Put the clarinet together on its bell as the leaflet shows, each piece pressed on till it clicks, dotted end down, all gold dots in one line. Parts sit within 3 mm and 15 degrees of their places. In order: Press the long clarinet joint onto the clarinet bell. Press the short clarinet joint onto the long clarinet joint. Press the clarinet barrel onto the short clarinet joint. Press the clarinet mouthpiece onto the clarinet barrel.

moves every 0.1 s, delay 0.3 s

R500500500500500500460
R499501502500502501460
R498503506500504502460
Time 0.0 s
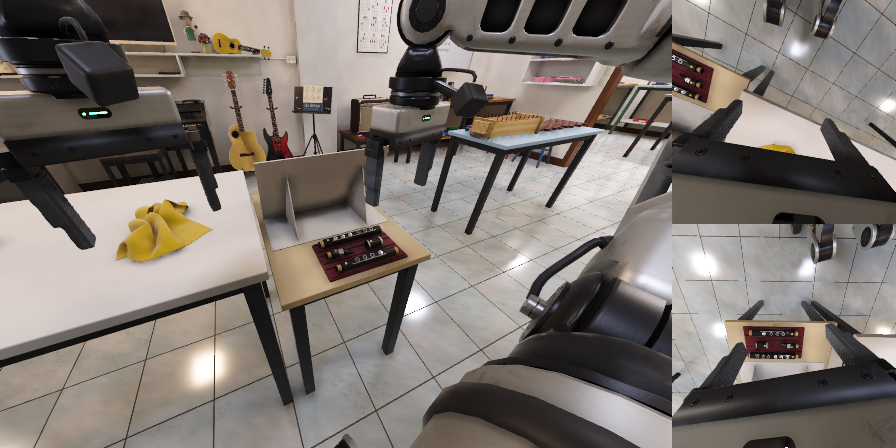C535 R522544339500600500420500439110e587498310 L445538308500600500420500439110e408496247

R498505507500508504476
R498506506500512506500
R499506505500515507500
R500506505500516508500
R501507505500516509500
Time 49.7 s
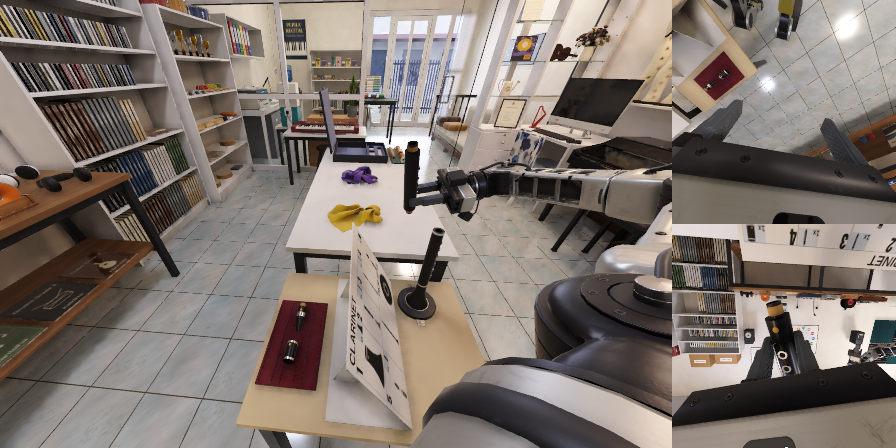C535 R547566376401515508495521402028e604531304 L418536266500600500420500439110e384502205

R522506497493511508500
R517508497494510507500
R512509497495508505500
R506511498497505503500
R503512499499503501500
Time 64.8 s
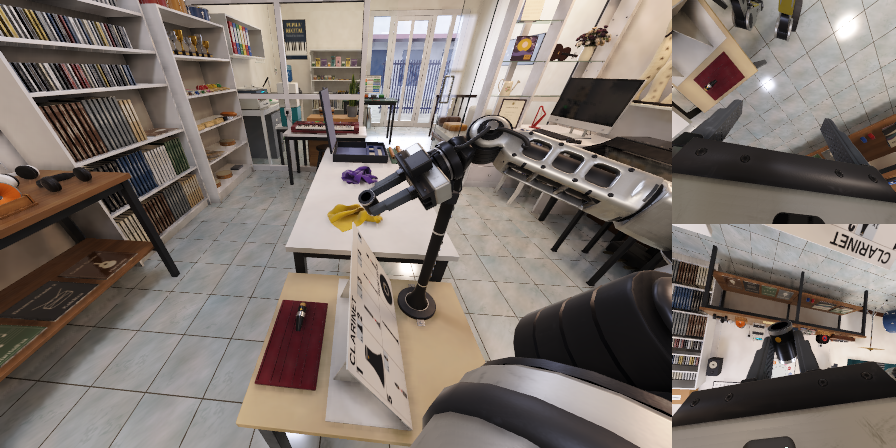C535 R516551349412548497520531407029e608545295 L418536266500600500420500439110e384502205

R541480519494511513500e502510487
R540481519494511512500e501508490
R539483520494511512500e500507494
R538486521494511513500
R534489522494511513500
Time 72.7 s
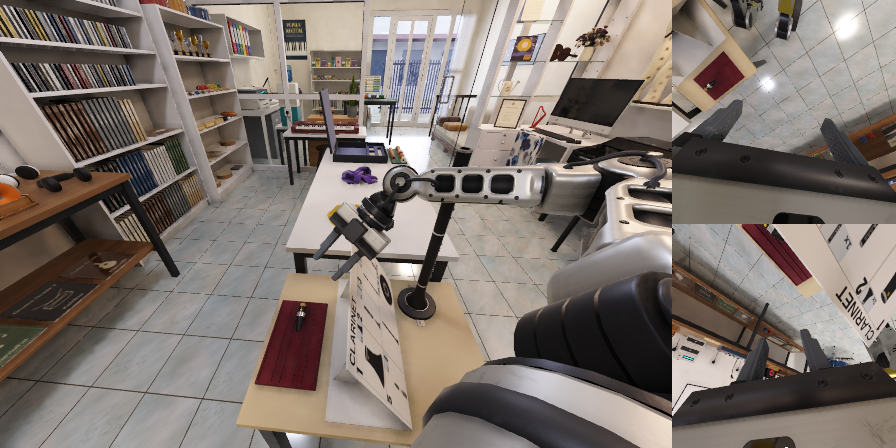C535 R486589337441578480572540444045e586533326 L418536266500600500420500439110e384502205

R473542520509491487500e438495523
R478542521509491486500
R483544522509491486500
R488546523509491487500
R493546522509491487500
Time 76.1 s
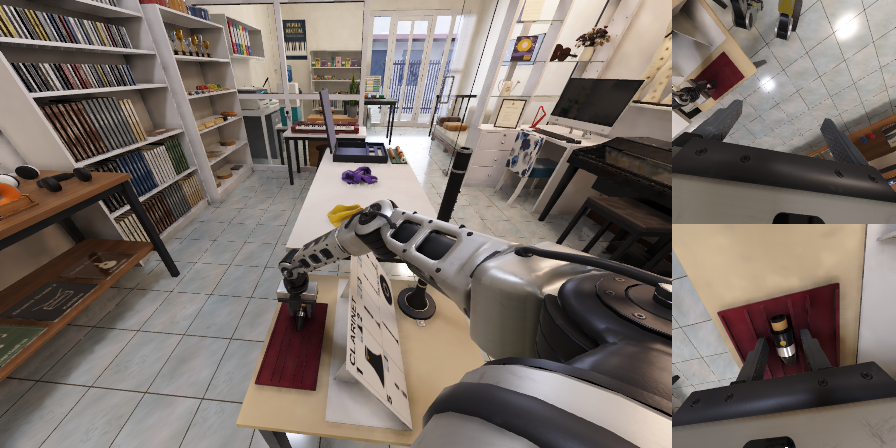C535 R469661361500600500600500491027e518560335 L418536266500600500420500439110e384502205

hold
hold
R500490501
R500479500
R500467499499503501500
R500459496497506502500
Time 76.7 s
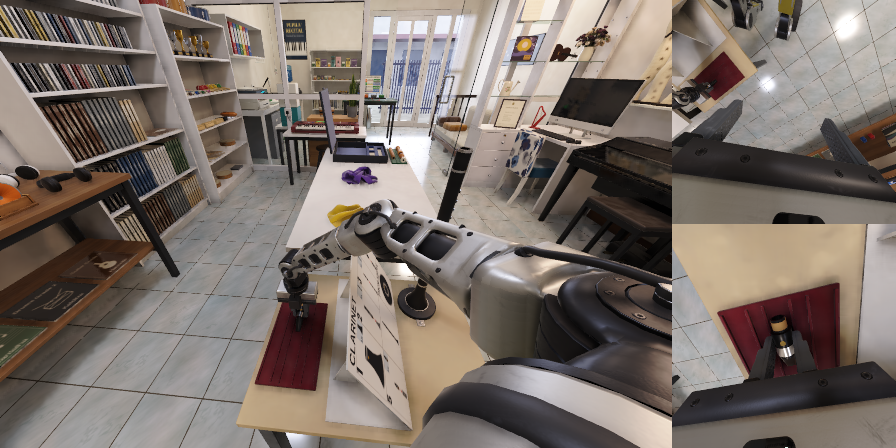C535 R469660361500600500600500491024e518559336 L418536265500600500420500439110e384502205

R500452493494510505500
R501449490493513507500
R503449490493514508500e535467506
R505449489493514509500
R508450488493513510500
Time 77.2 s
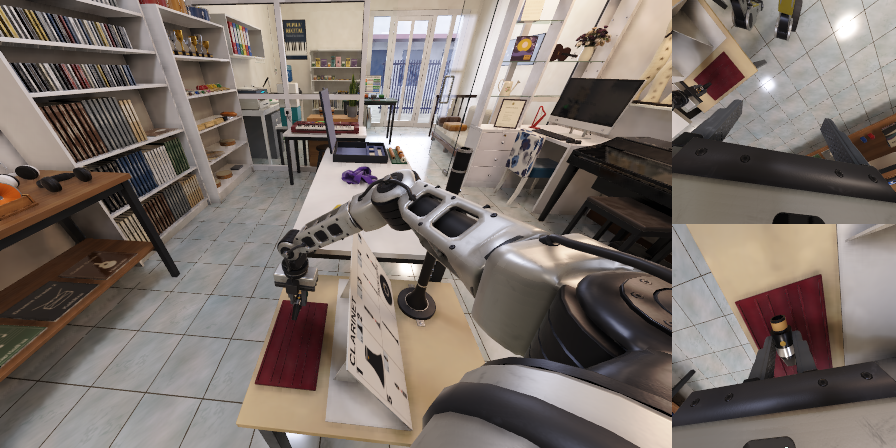C535 R469639359494600495598505480024e531543342 L418536266500600500420500439110e384502205

R510451488493513511500
R513451488494513512500
R515451488494512512500
R518452489494512512500
R520454489494512512500
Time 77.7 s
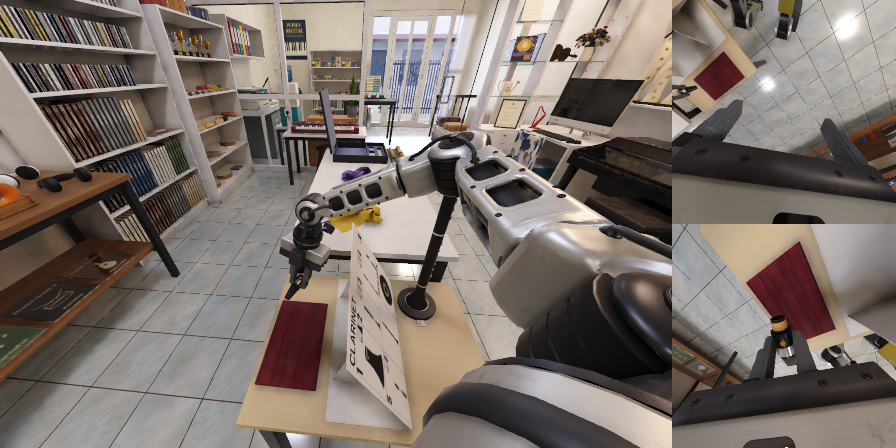C535 R473612352473596488587519454024e555530341 L418536265500600500420500439110e384503205

R523455490494511513500
R526456491494511513500
R528457492494510513500
R529459494494510513500
R531460495494510514500
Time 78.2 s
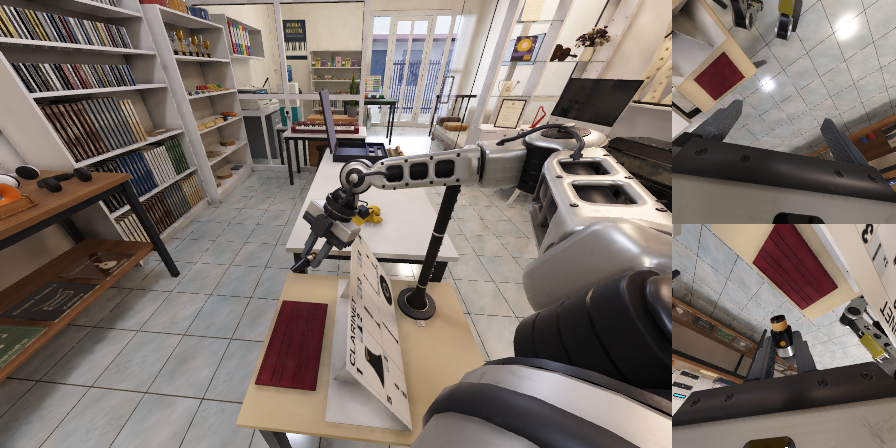C535 R486584346446583488565533432024e583531328 L418536266500600500420500439110e384503205

R534461497494509514500e532525460
R536462499494509514500e525529462
R537464501494509514500e520528463
R538465503494508514500
R540466505494508513500
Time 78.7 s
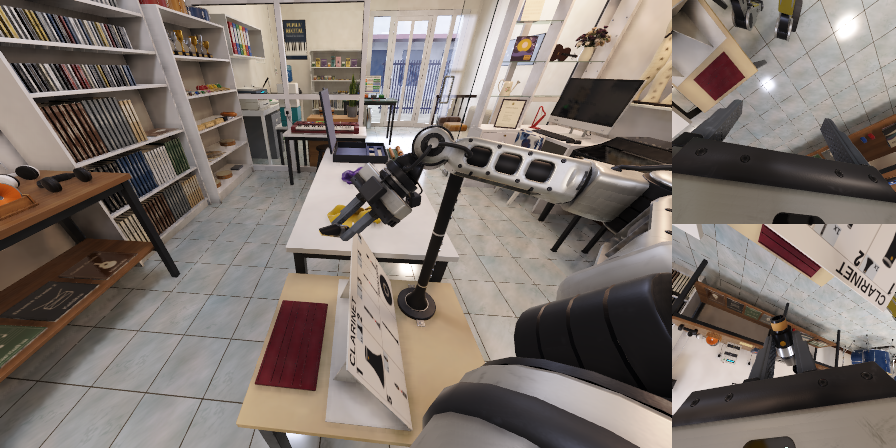C535 R504561344424565492542539418024e602542307 L418536265500600500420500439110e384502205

R541468508493508514500
R542469511493508514500e503517482
R542470514493507514500e501513489
R542471517492507515500e500508494
R542473521492507515500e499504499
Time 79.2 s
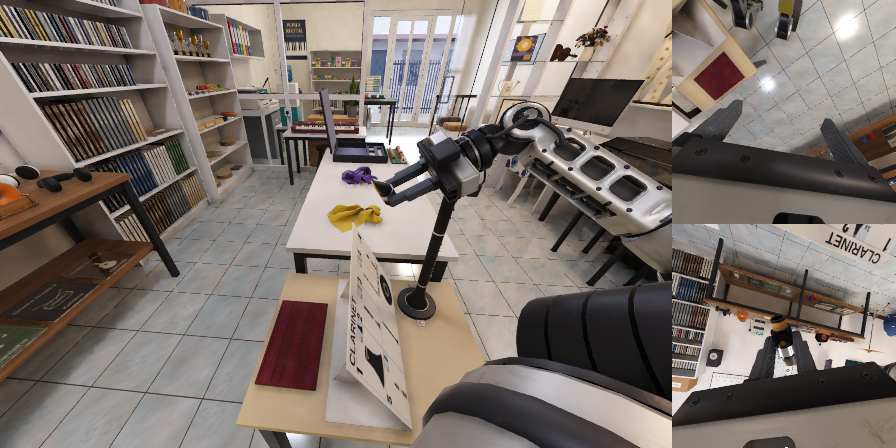C535 R526543347409542499518536408024e607554292 L418536266500600500420500439110e384503205

R541475523492507514500e499501502
R538477525491506514500e499496506
R535479528490506514500e498494510
R531483528490505514500e497494513
R526487527490504513500e497492513
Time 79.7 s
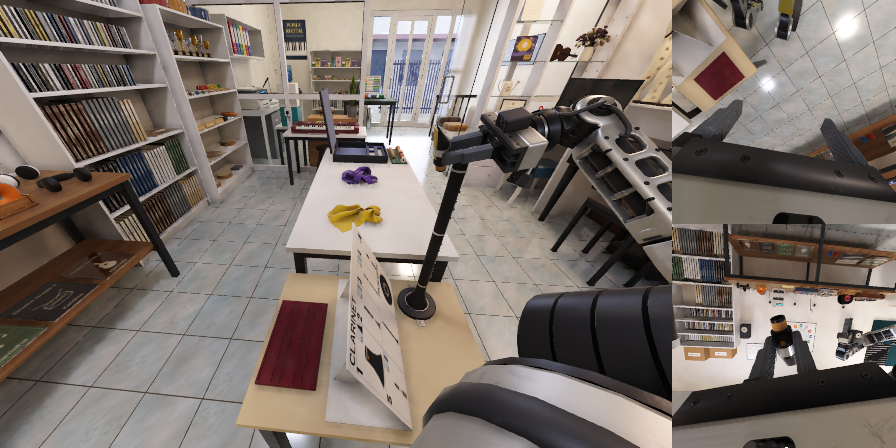C535 R548528358402516506497523403024e607555292 L418536266500600500420500439110e384502205

R520492525490503510500e496492514
R515497522492502507500
R510503515495501505500
R505508509497501502500
R502506504
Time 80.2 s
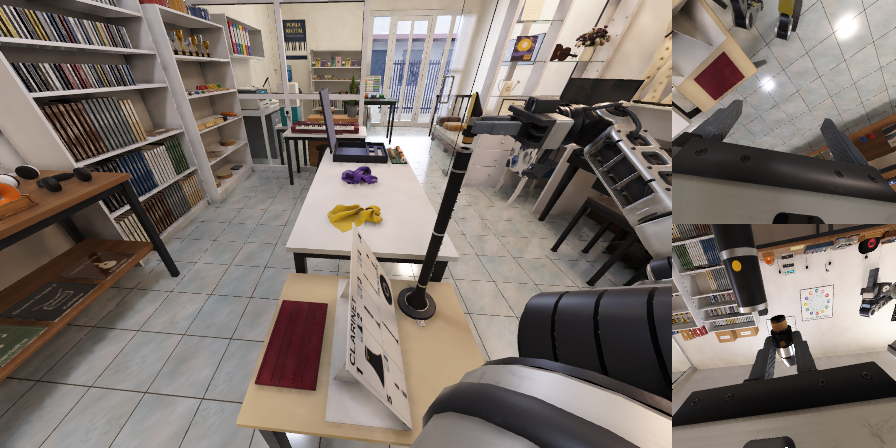C535 R562522371401497512488503401024e605551299 L418536266500600500420500439110e384502205

R500502501
R499500500500500500500
hold
hold
hold
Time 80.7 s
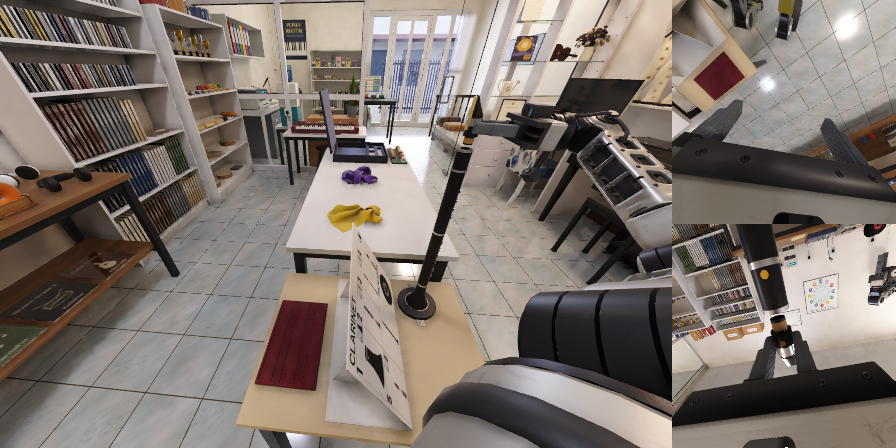C535 R563524374401496513487501401024e605551300 L418536266500600500420500439110e384502205

hold
R500501500
R500502500
R500503500499499501500
R499504499
R499504500
R500505500
R500506500
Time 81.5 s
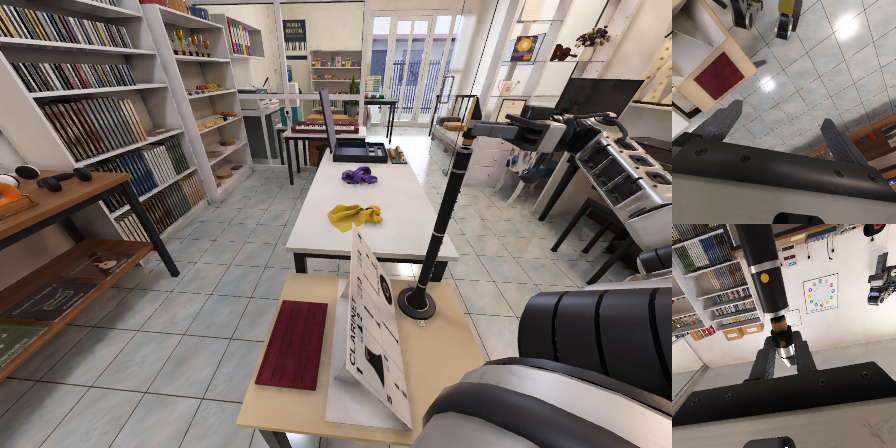C535 R563525374401495512488499401024e605551300 L418536266500600500420500439110e384502205

R500506500
R500505500
R501507500500500499500
R501508500
R501509501
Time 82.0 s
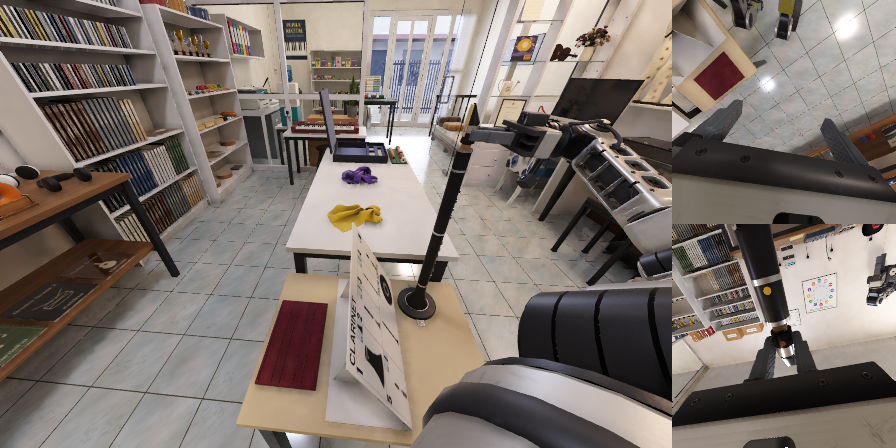C535 R563528374401494512488500401024e605552299 L418536266500600500420500439110e384502206

R500509501
R500510501
R501512502
R501514502498500497500
R501514502
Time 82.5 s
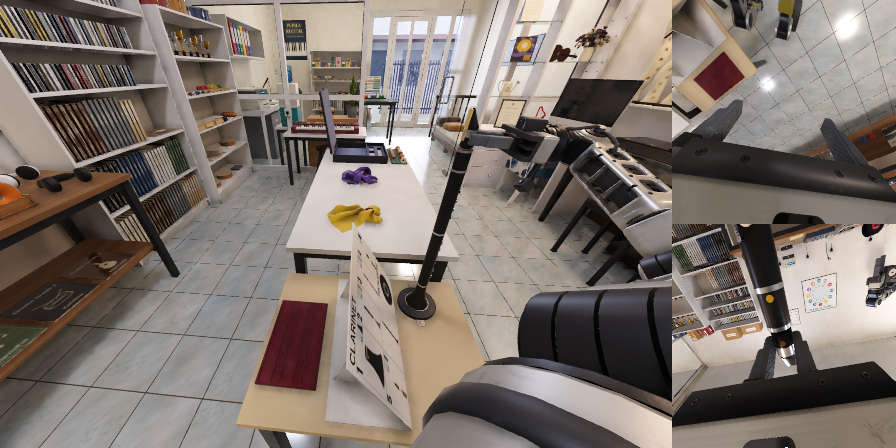C534 R563530374401493512488501401024e605552299 L418536266500600500420500439110e384502206

R500515502
R500516502
R501516502
R501515503
R501512503
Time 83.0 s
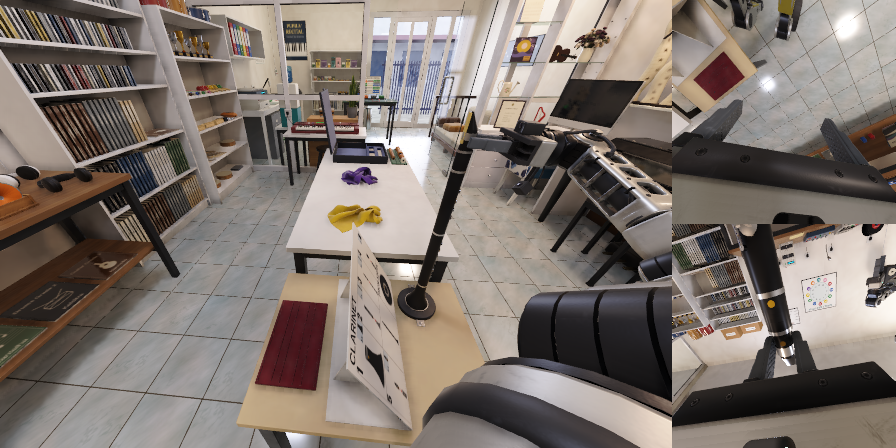C534 R563531374401492511488501401024e606552299 L418536266500600500420500439110e384503206

R501510502
R501508502
R501505501
R500503501499500498500
R500501501
